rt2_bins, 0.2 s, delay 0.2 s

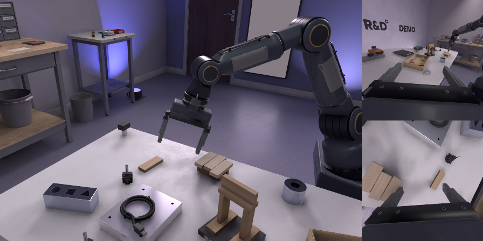R 385 -653 84, 21 -22 -95, 31 -91 28, 104. L 387 174 185, 45 -89 -7, -89 -45 0, 110. Base. Camera 1036 -404 493, -84 -32 -43, -37 93 3

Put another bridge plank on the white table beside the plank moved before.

0 125 145 130 119 149 148 13 128 128 128 128 128 128 0 128 128 128
